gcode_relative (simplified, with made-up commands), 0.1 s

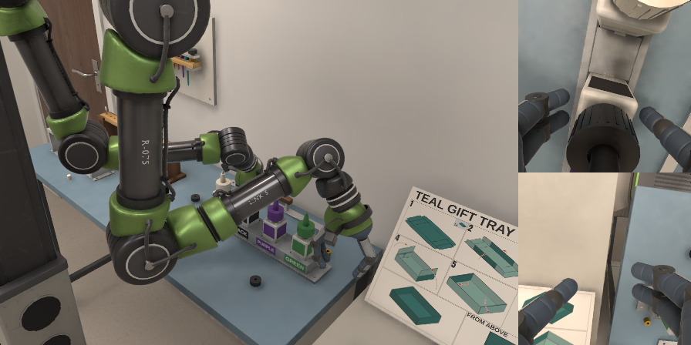R 353 -399 203, 0 0 -100, -21 98 0, 51, tips 0 -35 146, 12 33 146, -12 34 146. L 493 -16 88, 0 0 -100, 99 14 0, 67, tips 0 43 145, 12 -42 147, -12 -42 146. Base. Camera -266 -710 804, 65 57 -50, 67 -74 3

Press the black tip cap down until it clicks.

T1 G91 G1 X0.0 Y0.0 Z0.0 A0.0 B0.0 C0.0 S51.7
T2 G91 G1 X-0.6 Y-0.2 Z-1.7 A0.0 B0.0 C0.0 S67.9
